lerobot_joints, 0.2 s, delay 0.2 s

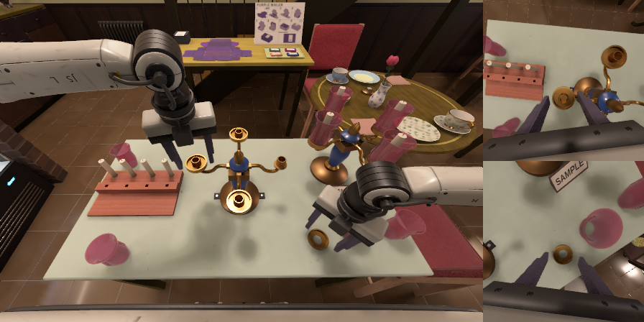R joints 89 60 -114 134 -108 73 121, 302 -228 51, 0 0 -100, -70 -71 0, 76. L joints 101 34 -95 110 -89 88 90, 446 122 200, 14 3 -99, 26 -97 1, 71. Torso joints 349. Base. Head 0 50. Camera 147 0 553, 64 0 -77, 0 -100 0
{"right_j1.pos": 89.2, "right_j2.pos": 60.4, "right_j3.pos": -113.9, "right_j4.pos": 134.4, "right_j5.pos": -107.7, "right_j6.pos": 73.0, "right_j7.pos": 121.1, "right_grip.pos": 59, "left_j1.pos": 101.0, "left_j2.pos": 34.2, "left_j3.pos": -95.0, "left_j4.pos": 110.0, "left_j5.pos": -89.5, "left_j6.pos": 87.8, "left_j7.pos": 90.4, "left_grip.pos": 55, "t1.pos": 348.7, "forward.pos": 0.0, "left.pos": 0.0, "turn_left.pos": 0.0, "pan.pos": 0.0, "tilt.pos": 50.0}

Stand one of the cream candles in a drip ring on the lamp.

{"right_j1.pos": 89.3, "right_j2.pos": 60.3, "right_j3.pos": -113.8, "right_j4.pos": 134.3, "right_j5.pos": -107.7, "right_j6.pos": 73.1, "right_j7.pos": 121.2, "right_grip.pos": 59, "left_j1.pos": 104.8, "left_j2.pos": 37.1, "left_j3.pos": -91.8, "left_j4.pos": 106.0, "left_j5.pos": -83.2, "left_j6.pos": 93.5, "left_j7.pos": 86.8, "left_grip.pos": 25, "t1.pos": 348.6, "forward.pos": 0.0, "left.pos": 0.0, "turn_left.pos": 0.0, "pan.pos": 0.0, "tilt.pos": 50.0}
